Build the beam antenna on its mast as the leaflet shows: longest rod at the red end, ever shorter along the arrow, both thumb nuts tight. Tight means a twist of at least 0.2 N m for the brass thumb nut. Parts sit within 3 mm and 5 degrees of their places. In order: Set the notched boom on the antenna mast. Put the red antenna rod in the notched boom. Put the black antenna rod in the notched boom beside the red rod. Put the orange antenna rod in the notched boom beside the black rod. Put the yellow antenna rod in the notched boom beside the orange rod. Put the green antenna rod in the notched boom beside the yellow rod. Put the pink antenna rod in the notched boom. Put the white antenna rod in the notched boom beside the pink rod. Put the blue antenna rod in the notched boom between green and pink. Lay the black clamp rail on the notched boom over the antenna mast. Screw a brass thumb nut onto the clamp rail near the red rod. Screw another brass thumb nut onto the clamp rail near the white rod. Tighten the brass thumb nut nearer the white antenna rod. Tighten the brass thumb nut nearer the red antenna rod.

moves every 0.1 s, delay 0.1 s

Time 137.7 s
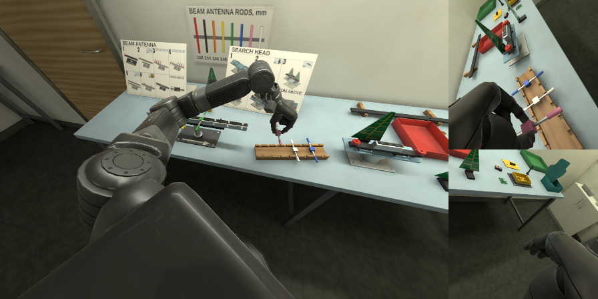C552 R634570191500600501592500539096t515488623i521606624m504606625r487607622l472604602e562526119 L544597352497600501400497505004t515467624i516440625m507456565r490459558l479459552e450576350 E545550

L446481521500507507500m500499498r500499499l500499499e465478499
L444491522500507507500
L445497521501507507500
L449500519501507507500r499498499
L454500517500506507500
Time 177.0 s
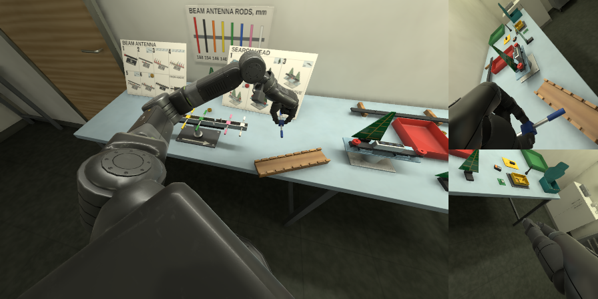C552 R633553198499599490593505537029t556604575i527643597m504653602r482644597l460623585e589543130 L544590354515599503402514515005t514468624i516441626m507455563r490457556l478458551e442573349 E545550

L440500518498505498500
L440500518498505498500
L441500519499505498500
L442501519499505499500
L444500517499505499500
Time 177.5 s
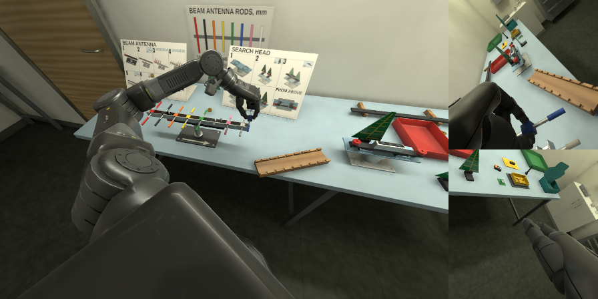C552 R633553198499599490593505537029t556604575i527643597m504653602r482644597l460623585e589543130 L516590362519598500404519522005t514468624i516441626m507455563r490457556l478458551e416563341 E545550

L448500516498505499500
L453499515499504498500
L460500513499504499500
L466501511499503499500e490477488
L473507508e494490493
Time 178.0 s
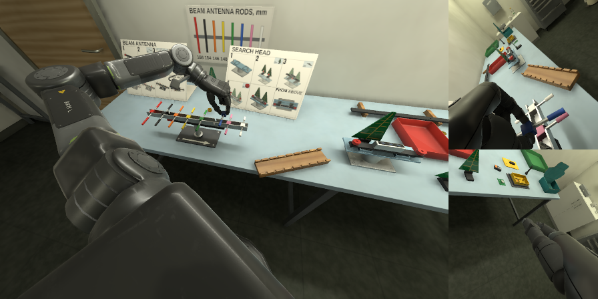C552 R633553198499599490593505537029t556604575i527643597m504653602r482644597l460623585e589543130 L493590370522598497407522529005t514468624i516441626m507455563r490457556l478458551e403543332 E545550

Re502501501 L479513507499502500500e496493494
L489516504e499499499
L496517502
L501510501
Lt503486496
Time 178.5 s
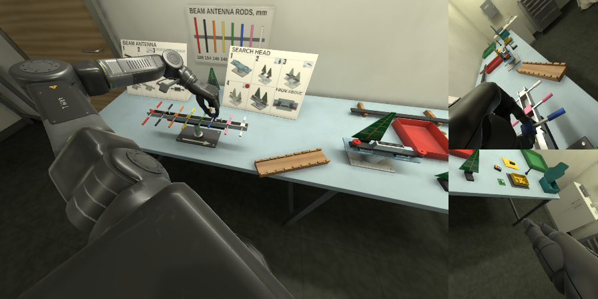C552 R633553198499599490593505537029t556604575i527643597m504653602r482644597l460623585e589544130 L484595372522597495408523531005t514468624i516441626m507455563r490457556l478458551e402540330 E545550

hold
hold
hold
hold
L502500500
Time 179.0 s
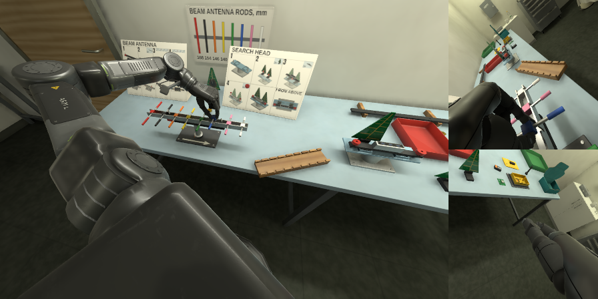C552 R633553198499599490593505537029t556604575i527643597m504653602r482644597l460623585e589544130 L484597372522597495408522531005t515468624i516441626m507455563r490457556l478458551e402541330 E545550

L503500500
hold
hold
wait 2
L501500502498499500500
L501500502495497501500
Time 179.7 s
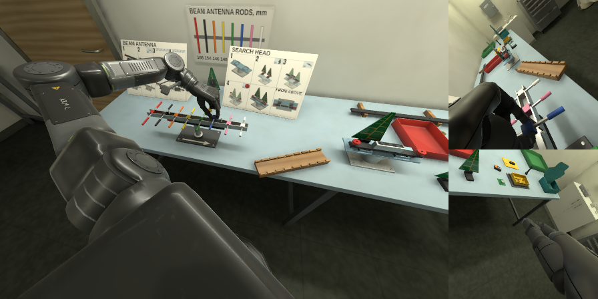C552 R633553198499599490593505537029t556604575i527643597m504653602r482644597l460623585e589544130 L484597372522597495408522531005t515468624i516441626m507455563r490457556l478458551e402541330 E545550

L501500503493496501500
L500501502493496502500
L500503502
L501505501
L501506500
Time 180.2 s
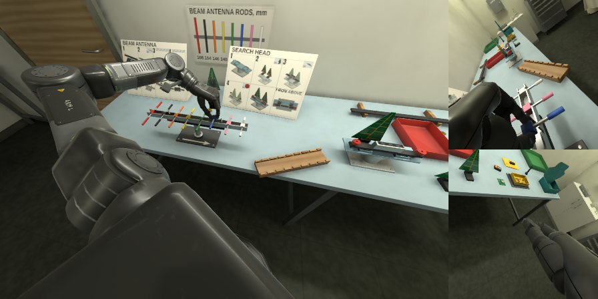C552 R633553198499599490593505537029t556604575i527643597m504653602r482644597l460623585e589544130 L484597372521597488406523524005t515468624i516441626m507455563r490457556l478458551e403544331 E545550

L501506500
L500506500
L501506501
L501506501
L501506501t501487496
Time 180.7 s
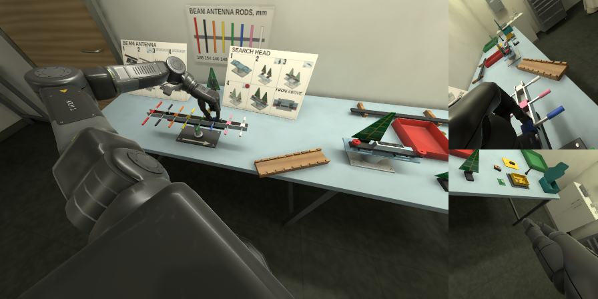C552 R633553198499599490593505537029t556604575i527643597m504653602r482644597l460623585e589544130 L484600372521597488406523525005t516468624i516441626m507455563r490457556l478458551e403544332 E545550

L501505501
L501503500
hold
hold
hold
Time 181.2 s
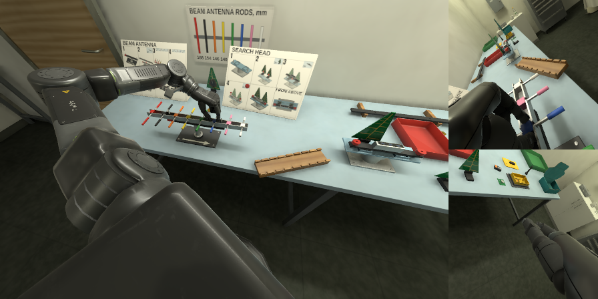C552 R633553198499599490593505537029t556604575i527643597m504653602r482644597l460623585e589544130 L484602372521597488406523524005t515468624i516441626m507455563r490457556l478458551e403545332 E545550

Lt500493498i501507498
Lt501500500i500501500
Lt500501500i500499500
L500498501t500501500i500498500
L499491502t500502500i500498500
L497481502t500503500i500498500
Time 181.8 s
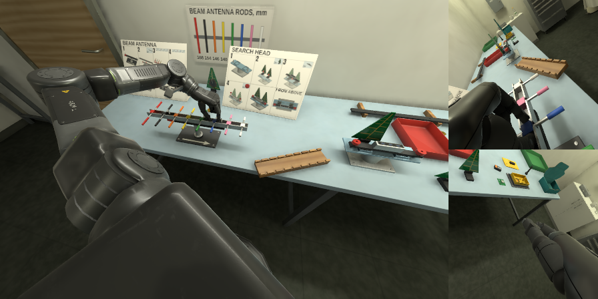C552 R633553198499599490593505537029t556604575i527643597m504653602r482644597l460623585e589544130 L484602372521597488406523525009t515470624i515438626m507455563r490457556l478458551e403545332 E545550

L497471501t500504500i499497500
L500467498500499501500t500501500i500496499m500500502r500501502l500501501
L510471492500497502500m499501507r500502506l501502505
L520478486500496502500i500498500m499501505r500501504l500502504
L531487480500495502500m500503505r501503504l501501506
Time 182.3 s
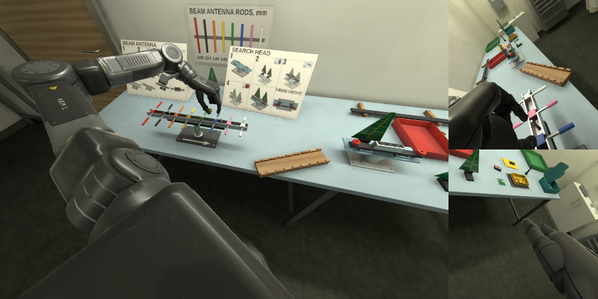C552 R633553198499599490593505537029t556604575i527643597m504653602r482644597l460623585e589544130 L485590371519597489405522522013t515473624i515434625m506456567r490458560l478460554e402541330 E545550

L537494476501494503500m500502504r501502504
L544499473501493504500l501500504
L548500470501492504500r500500502
L552500468501492504500m500499501r499500502
L553499468501491503500m500499501
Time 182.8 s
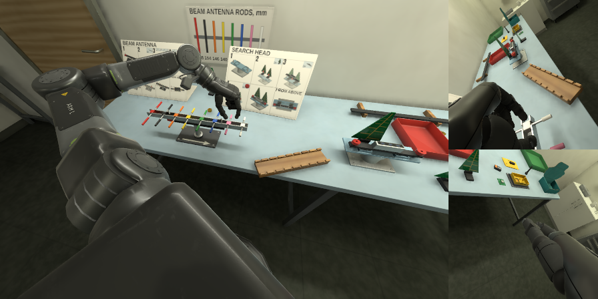C552 R633553198499599490593505537029t556604575i527643597m504653602r482644597l460623585e589544130 L503588359515599492402516513012t515473624i515433626m506459572r491461564l479461559e404546333 E545550

L553499468501491503500m500499501r500499501
L553499468501491504500m500499502r500499501
L553499468502491504500
L553499468502491504500
L552503468502491504500m500499501
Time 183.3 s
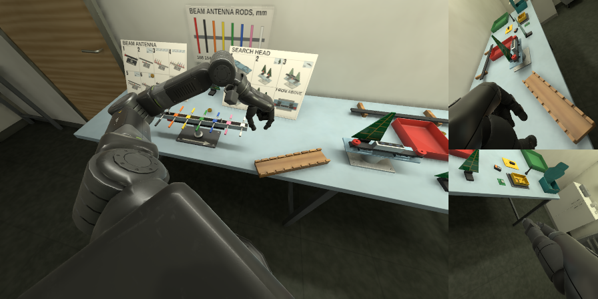C552 R633553198499599489593505537029t556604575i527643597m504653602r482644597l460623585e589544130 L528587343509599496400509499013t515473624i515433626m506457574r490460566l479460560e425570344 E545550

L552507468501491504500
L549514469501492504500
L546522471501492504500
L540532474501493503500
L535541478501494502500
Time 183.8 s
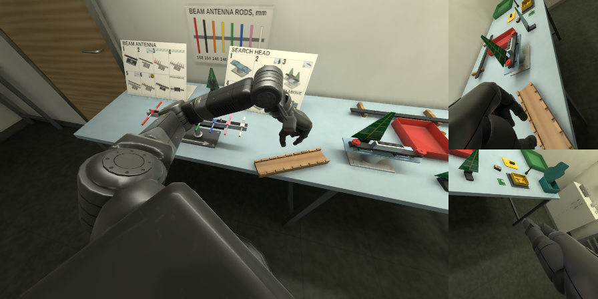C552 R633553198499599490593505537029t556604575i527643597m504653602r482644597l460623585e589544130 L550594329502600498401502486013t515473624i515433626m507456574r490460566l479460560e455580349 E545550

L525546484501496502500
L518548488501497501500
L510545493
L505542496
L502536499
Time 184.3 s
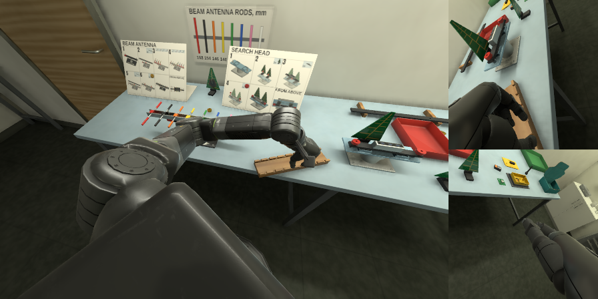C552 R633553198499599490593505537029t556604575i527643597m504653602r482644597l460623585e589544130 L561615322500600500402500480013t515473624i515433626m507456574r490460566l479460560e466590343 E545550

L500530500500500500500
L500523501
L499518501
L499510504
L498504508
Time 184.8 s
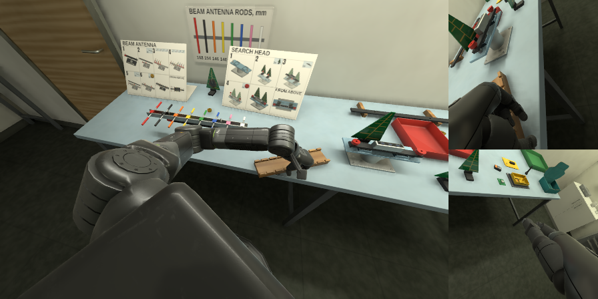C552 R633553198499599490593505537029t556604575i527643597m504653602r482644597l460623585e589544130 L561627322500600500402500480013t515473624i515433626m507456574r490460566l479460560e464596340 E545550

L498500512500501500500
L498499515500503500500
L499499518500505500500
L499499519500506500500
L500500519500507499500t499500500
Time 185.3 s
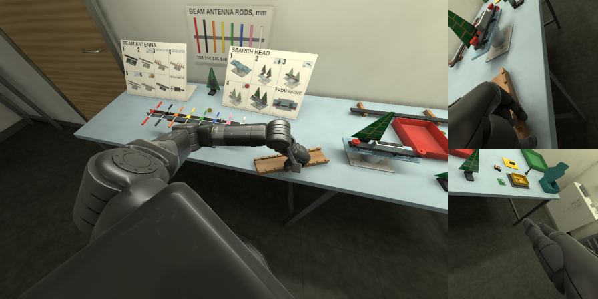C552 R633553198499599490593505537029t556604575i527643597m504653602r482644597l460623585e589544130 L561628328500600500401500484013t516473624i515433626m507456574r490460566l479460560e462595341 E545550

L500500519500507499500
L500500519500507500500
L500499519500506500500
L500499517500506500500
L500499515500505500500
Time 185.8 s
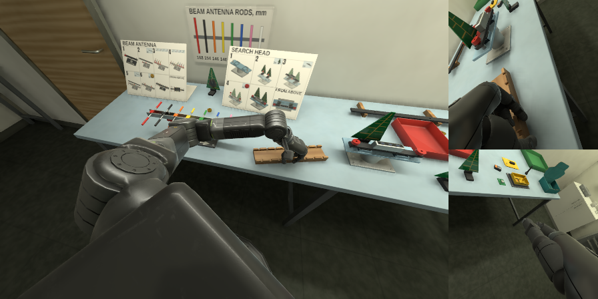C552 R633553198499599490593505537029t556604575i527643597m504653602r482644597l460623585e589544130 L561628336500600500400500495013t515473624i515433626m507456574r490460566l479460560e460591343 E545550

hold
hold
L499500501
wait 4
L498500501
L497500501
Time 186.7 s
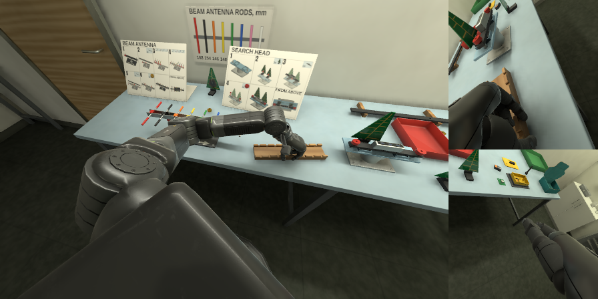C552 R633553198499599490593505537029t556604575i527643597m504653602r482644597l460623585e589544130 L561628339500600500400500499013t515473624i515433626m507456574r490460566l479460560e460590344 E545550

hold
hold
hold
L499491499t500502500i500499500
L499482497t500504500i500496500e501492505
L498475496t500504500e500489507
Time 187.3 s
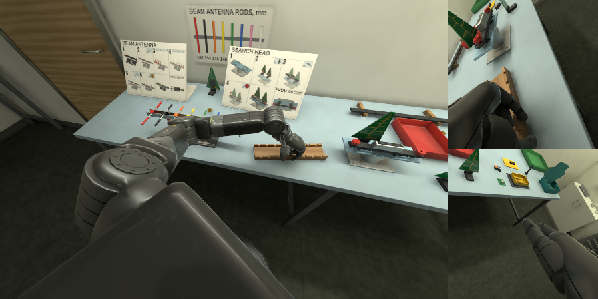C552 R633553198499599490593505537029t556604575i527643597m504653602r482644597l460623585e589544130 L560627339500600500400500499013t515473624i515433626m507456574r490460566l479460560e459590344 E545550

L495474498500498500500
L488475504500495500500
L482475510500491500500
L473472517499487500500
L468468520499484500500
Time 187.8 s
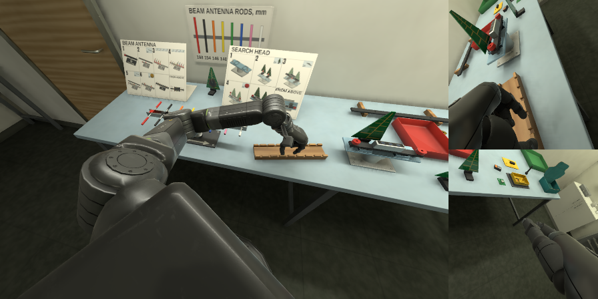C552 R633553198499599490593505537029t556604575i527643597m504653602r482644597l460623585e589544130 L556615339500600500400500493019t515477624i515429626m507456575r490460566l479460560e456585347 E545550

L464464523500482500500
L461461524500481500500
L460460525500480500500
L460459526500480501500
L461460526500480501500
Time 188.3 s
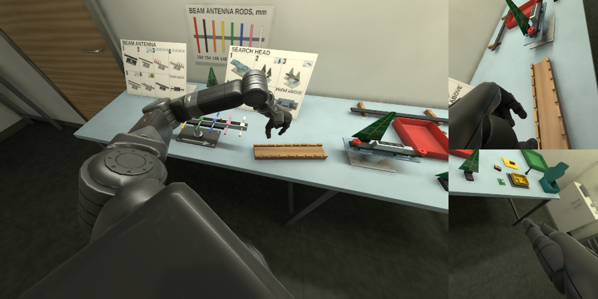C552 R633553198499599490593505537029t556604575i527643597m504653602r482644597l460623585e589544130 L540599349501600500406501465019t515477624i515429626m507456575r490460566l479460560e443576349 E545550

L461460526500480501500
L460460526499480500500
L460460525499480500500
L461460525500480500500
L461460526500480501500
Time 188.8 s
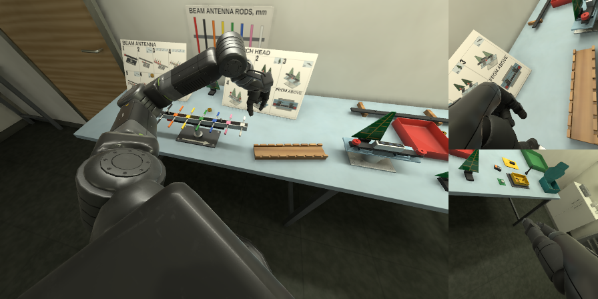C552 R633553198499599490593505537029t556604575i527643597m504653602r482644597l460623585e589544130 L522580361501600500423500436019t515477624i515429626m507456575r490460566l479460560e431565348 E545550

L463462525500481501500
L465465523500483501500
L468467521500484501500
L472471518500486500500
L477475516500488500500
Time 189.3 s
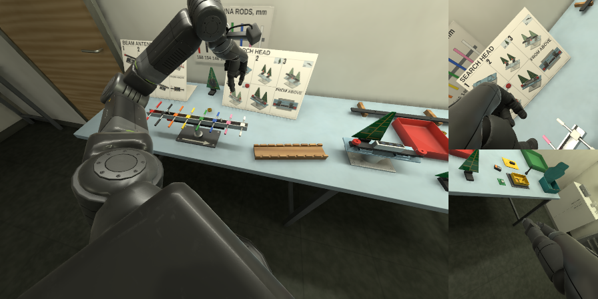C552 R633553198499599490593505537029t556604575i527643597m504653602r482644597l460623585e589544130 L504562372500600500445500416019t515477624i515429626m507456575r490460566l479460560e425557347 E545550

L481480513500490500500
L485484511500492501500
L488488508500493501500
L493493505
Le497497499
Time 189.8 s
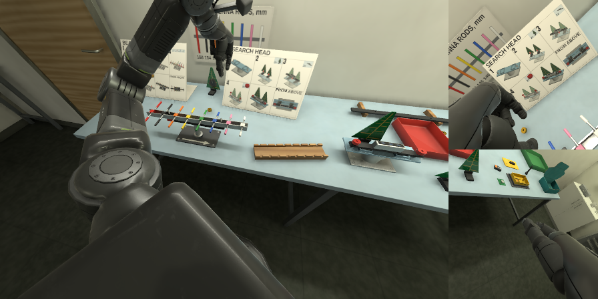C552 R633553198499599490593505537029t556604575i527643597m504653602r482644597l460623585e589544130 L495553378500600500460500409019t515477624i515429626m507456575r490460566l479460560e424554347 E545550

hold
hold
hold
hold
L501499501
L502499501
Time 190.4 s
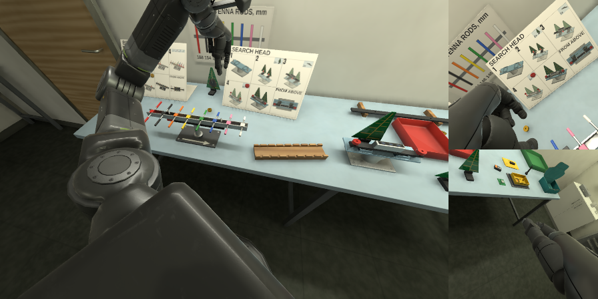C552 R633553198499599490593505537029t556604575i527643597m504653602r482644597l460623585e589544130 L495553378500600500461500408019t515477624i515429626m507456575r490460566l479460560e424553347 E545550

hold
hold
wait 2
B503498498
B508496494
B515492488
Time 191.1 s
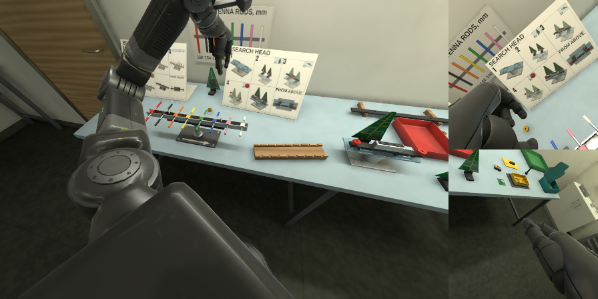C552 R633553198499599490593505537029t556604575i527643597m504653602r482644597l460623585e590544130 L495552378500600500461500408019t515477624i515429626m507456575r490460566l479460560e425553347 E545550

B522489483
B528485479
B534482475
B539479471
B543477467
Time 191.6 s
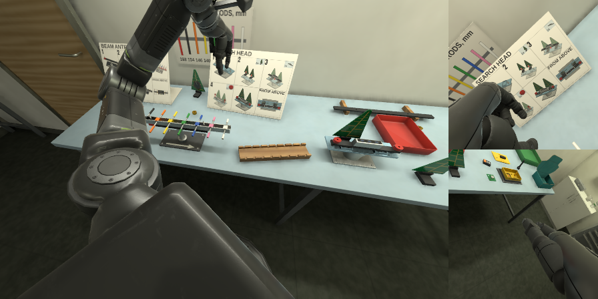C552 R633553198499599489593505537029t556604575i527643597m504653602r482644597l460623585e590544130 L495553379500600500461500408019t515477624i515429626m507456575r490460566l479460560e426553347 E545550

L501499500 B548474463
B553471460
B556469457
B560467454
B562465452
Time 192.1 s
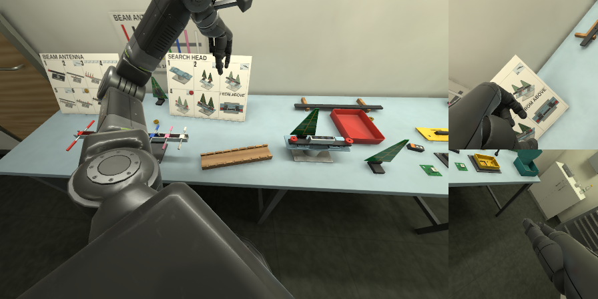C552 R633552198499599490593505537029t556604575i527643597m504653602r482644597l460623585e590544130 L495552379500600500461500408019t515477624i515429626m507456575r490460566l479460560e426553347 E545550

B565464451
B565463450
B566463449
B566463449
B567463449
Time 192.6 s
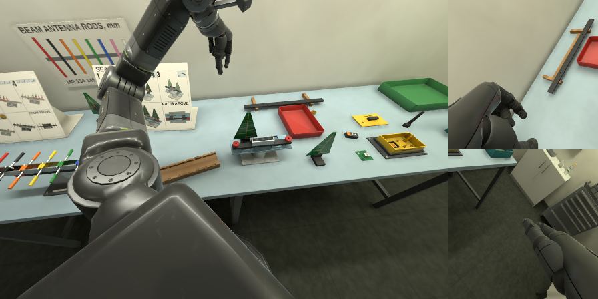C552 R633553198499599489593505537029t556604575i527643597m504653602r482644597l460623585e589544129 L495553378500600500461500408019t515477624i515429626m507456575r490460566l479460560e425553346 E545550

B566463450
B564464451
B563464452
B559466454
B556469457
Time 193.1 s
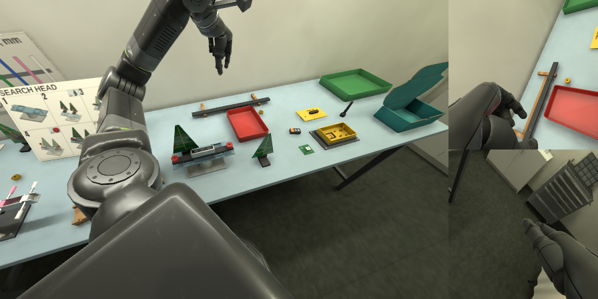C552 R633553198499599489593505537029t556604575i527643597m504653602r482644597l460623585e589544129 L495553378500600500461500408019t515477624i515429626m507456575r490460566l479460560e424553346 E545550

B552471460
B548474463
B544476467
B539479470
B533482475
